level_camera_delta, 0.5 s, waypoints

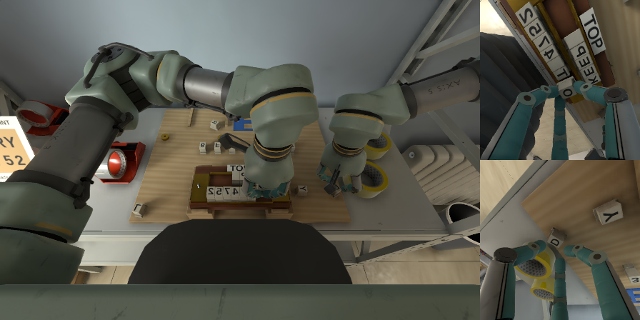R 262 460 269, 25 97 5, -46 7 89, 27, tips 0 -34 147, 14 7 147, -13 8 147. L 50 390 197, 0 100 0, 0 0 100, 19, tips 0 32 146, 9 -5 147, -8 -5 147. Base. Head 0 54. Camera 1419, 0 81 58, 100 0 0

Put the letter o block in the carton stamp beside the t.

R499519500500500500501t500500499i500500500m500500500 L501504501499497497485t500491498i498505498m502505498 B500500500
